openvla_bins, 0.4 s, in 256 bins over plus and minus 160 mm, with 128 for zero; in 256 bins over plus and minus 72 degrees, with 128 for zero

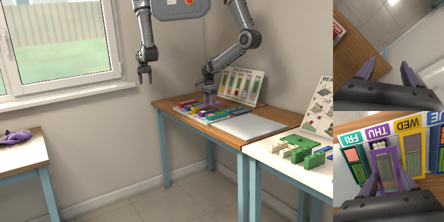R 280 -51 1791, 9 97 23, -43 -17 89, 58. L -154 -212 2063, 9 95 30, -92 -4 40, 66. Base. Camera 1400, -9 -95 -30

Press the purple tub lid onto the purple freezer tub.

119 139 118 127 126 127 135 128 128 128 128 128 128 180 128 128 128
